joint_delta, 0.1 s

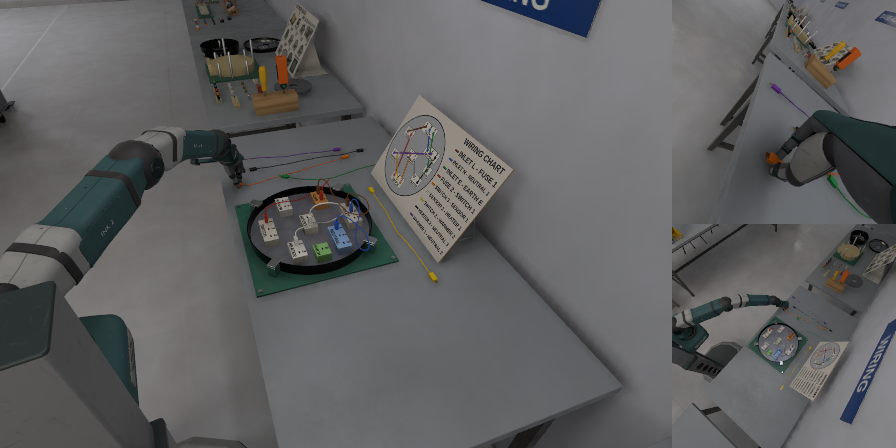R joints 34 76 41 25 -7, 713 -433 15, -3 -6 -100, 87 -49 0, 1, tips 14 35 125, 16 58 126, 7 44 66. Torso joints 625. Base. Camera -423 -265 766, 69 -32 -65, -42 -91 0

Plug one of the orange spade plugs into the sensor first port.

R509489537470679499t502507499i501494499m500500501 B500500500
